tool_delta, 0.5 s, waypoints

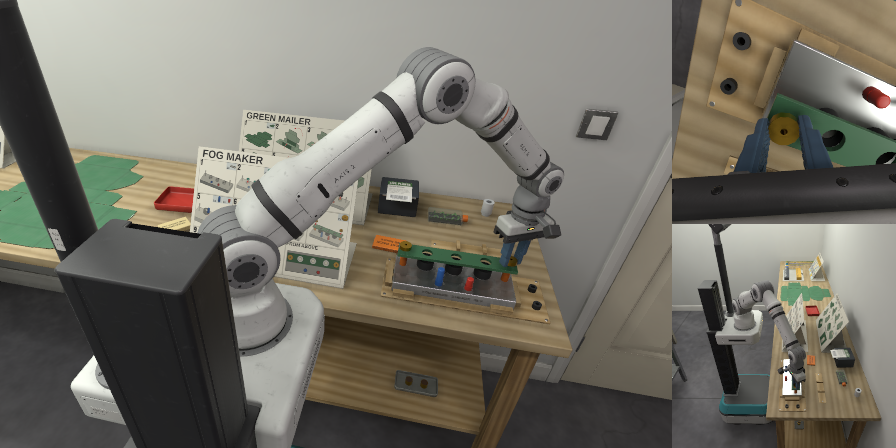R 437 634 781, 0 100 0, -96 0 -28, 27. Base. Camera 734, 2 57 82, 100 -3 0

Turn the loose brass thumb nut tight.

R501499499500500622473 B500500500
